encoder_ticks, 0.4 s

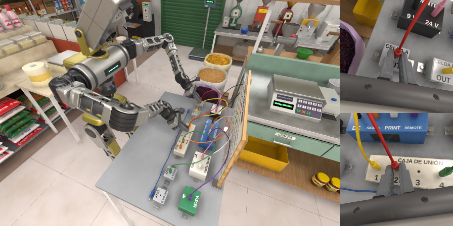R joints 89 9 -120 98 31 -58 102, 501 43 63, 67 22 -71, 30 -95 0, 12. L joints 88 68 -122 112 20 -44 90, 498 338 56, 70 7 -71, 10 -99 0, 11. Torso joints 469. Base. Camera 638 -545 747, -28 67 -69, 92 39 1
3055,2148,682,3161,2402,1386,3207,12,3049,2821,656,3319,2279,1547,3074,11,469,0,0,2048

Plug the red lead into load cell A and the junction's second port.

3042,2144,678,3146,2400,1392,3204,0,3034,2811,657,3305,2268,1551,3086,0,470,0,0,2048
